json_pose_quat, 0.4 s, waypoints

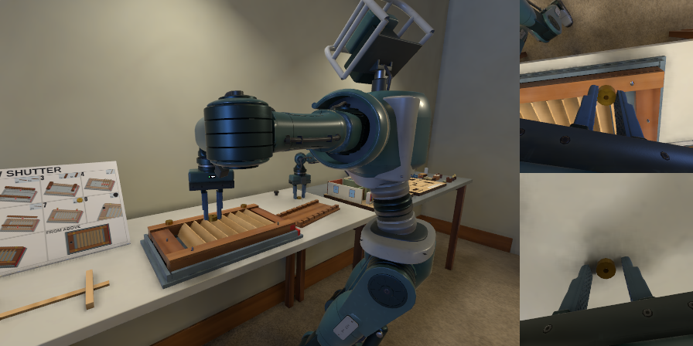R 460 -368 15, 0 0 -100, -53 -85 0, 40. L 329 369 161, 0 0 -100, 61 79 0, 23. Base. Camera -134 777 388, 59 -78 -19, -80 -60 0
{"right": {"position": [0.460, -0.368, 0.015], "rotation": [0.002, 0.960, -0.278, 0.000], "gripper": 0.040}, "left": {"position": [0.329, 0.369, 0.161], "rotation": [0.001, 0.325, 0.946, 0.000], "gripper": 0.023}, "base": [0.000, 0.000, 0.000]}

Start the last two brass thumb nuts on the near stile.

{"right": {"rotation": [0.002, 0.961, -0.276, 0.003], "gripper": 0.001}, "left": {"rotation": [0.001, 0.326, 0.945, 0.000], "gripper": 0.001}}
